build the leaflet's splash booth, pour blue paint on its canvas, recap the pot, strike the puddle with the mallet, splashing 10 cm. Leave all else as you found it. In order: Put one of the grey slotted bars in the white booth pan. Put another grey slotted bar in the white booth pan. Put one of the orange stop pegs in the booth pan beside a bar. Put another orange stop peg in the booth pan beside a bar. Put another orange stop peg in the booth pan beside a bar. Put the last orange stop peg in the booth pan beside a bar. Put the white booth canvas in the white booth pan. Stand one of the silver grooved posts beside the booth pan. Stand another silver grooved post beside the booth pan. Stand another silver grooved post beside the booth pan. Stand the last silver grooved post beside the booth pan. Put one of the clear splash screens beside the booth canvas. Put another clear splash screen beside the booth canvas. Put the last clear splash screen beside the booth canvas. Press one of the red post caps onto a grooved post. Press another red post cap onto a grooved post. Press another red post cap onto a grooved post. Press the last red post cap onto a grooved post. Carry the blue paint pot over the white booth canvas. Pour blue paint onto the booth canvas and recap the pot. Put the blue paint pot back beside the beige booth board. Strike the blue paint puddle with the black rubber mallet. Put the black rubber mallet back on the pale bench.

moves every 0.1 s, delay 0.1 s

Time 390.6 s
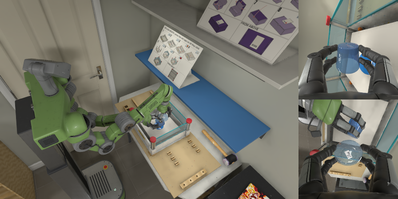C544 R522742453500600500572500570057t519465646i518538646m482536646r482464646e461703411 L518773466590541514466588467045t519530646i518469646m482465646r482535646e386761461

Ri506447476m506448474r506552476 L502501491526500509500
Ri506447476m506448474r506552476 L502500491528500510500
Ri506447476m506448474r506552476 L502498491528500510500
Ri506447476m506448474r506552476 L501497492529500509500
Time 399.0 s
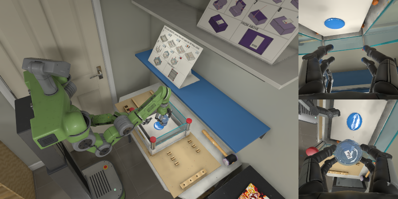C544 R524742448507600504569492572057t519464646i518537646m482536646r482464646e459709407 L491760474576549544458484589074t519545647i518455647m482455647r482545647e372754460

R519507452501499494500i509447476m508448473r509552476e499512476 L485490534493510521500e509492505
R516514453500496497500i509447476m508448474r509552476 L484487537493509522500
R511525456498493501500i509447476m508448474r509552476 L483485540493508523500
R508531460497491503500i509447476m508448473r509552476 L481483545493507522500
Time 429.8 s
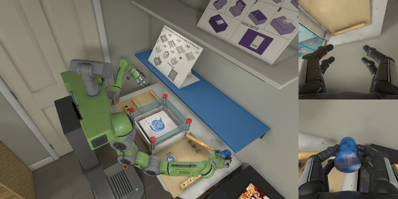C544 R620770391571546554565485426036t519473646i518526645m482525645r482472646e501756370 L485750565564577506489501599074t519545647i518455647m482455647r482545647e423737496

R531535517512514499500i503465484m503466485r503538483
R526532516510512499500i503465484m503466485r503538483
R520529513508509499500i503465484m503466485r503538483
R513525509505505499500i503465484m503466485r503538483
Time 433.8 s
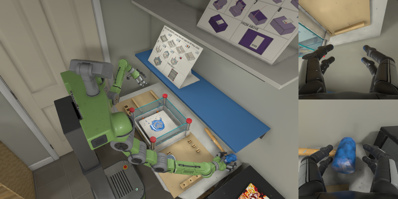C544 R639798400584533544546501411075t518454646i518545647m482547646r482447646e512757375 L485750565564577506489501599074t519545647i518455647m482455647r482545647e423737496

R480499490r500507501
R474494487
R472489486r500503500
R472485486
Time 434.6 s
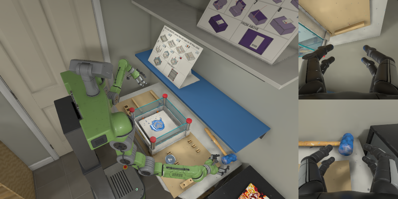C544 R620790390584534543546502411076t519454646i518546647m482546646r482454646e491765373 L485750565564577506489501599074t519545647i518455647m482455647r482545647e423737496

R484482491
R492490495
hold
R500500500
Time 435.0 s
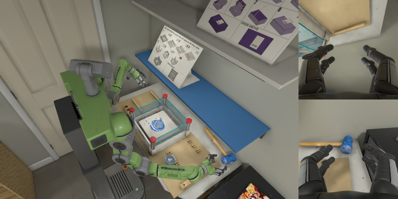C544 R613783387584533544546502411076t519454646i518546647m482546646r482454646e485765373 L485750565564577506489501599074t519545647i518455647m482455647r482545647e423737496

R499500500
hold
hold
hold
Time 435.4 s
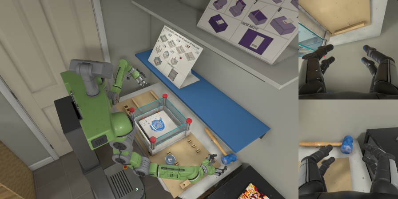C544 R613783387583533544546502411076t519454646i518546647m482546646r482454646e485765373 L485750565564577506489501599074t519545647i518455647m482455647r482545647e423737496

hold
hold
hold
hold
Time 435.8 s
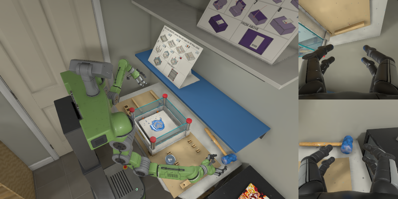C544 R613783387583533544546502411076t519454646i518546647m482546646r482454646e485765373 L485750565564577506489501599074t519545647i518455647m482455647r482545647e423737496

hold
hold
hold
hold
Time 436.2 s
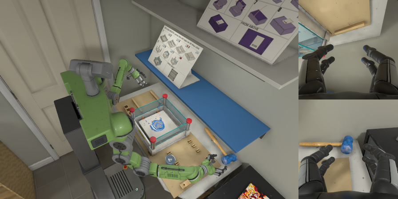C544 R613783387583533544546502411076t519454646i518546647m482546646r482454646e485765373 L485750565564577506489501599074t519545647i518455647m482455647r482545647e423737496

hold
hold
hold
hold
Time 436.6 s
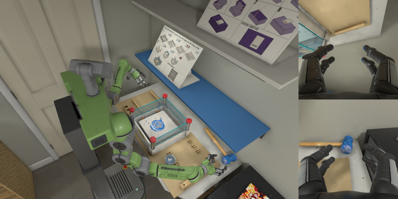C544 R613783387583533544546502411076t519454646i518546647m482546646r482454646e485765373 L485750565564577506489501599074t519545647i518455647m482455647r482545647e423737496

done
